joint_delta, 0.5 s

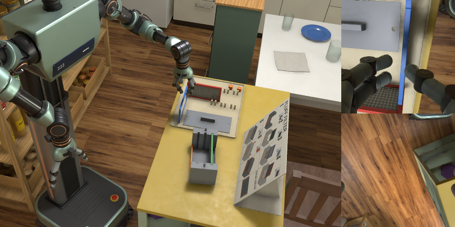R joints -31 139 131 -75 36 138, 369 -324 1143, 0 0 -100, 0 100 0, 126, tips 0 -75 146, 12 74 147, -12 74 147. L joints -10 47 116 42 -92 39, 397 404 1005, 12 4 -99, -93 -36 -12, 14, tips 0 16 145, 12 -15 147, -12 -15 147. Torso joints 886. Base. Camera 1121 -888 2288, -38 61 -70, 83 55 4

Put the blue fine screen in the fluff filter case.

R501501501499500501500 L477513493506529496502t500502500i500498500m500498500 B500500500
